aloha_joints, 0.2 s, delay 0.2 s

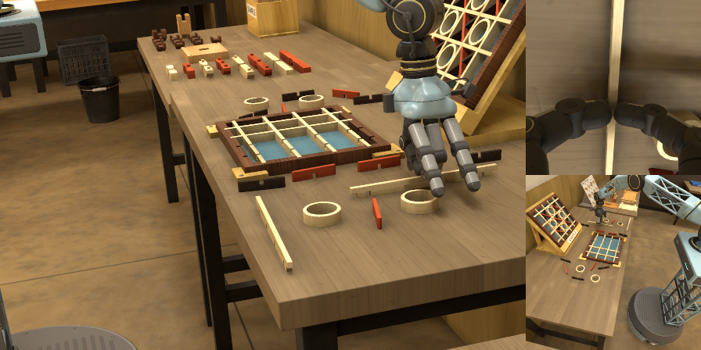R joints 32 73 -13 55 11 51 52, 753 -566 20, -1 -8 -100, -8 -99 8, 1, tips 0 -14 158, 30 123 158, 0 10 160, -30 123 158. Torso joints 625. Camera 141 -1736 508, 25 91 -34, 95 -30 -9
[0.561, 1.266, -0.227, 0.961, 0.185, 0.887, 0.911, 0.00, 0.000, -0.014, 0.158, 0.030, 0.123, 0.158, 0.000, 0.010, 0.160, -0.030, 0.123, 0.158, 0.625]

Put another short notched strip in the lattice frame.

[0.555, 1.221, -0.230, 0.998, 0.184, 0.896, 0.909, 0.00, 0.000, -0.012, 0.157, 0.030, 0.113, 0.166, 0.000, 0.006, 0.158, -0.030, 0.111, 0.168, 0.625]
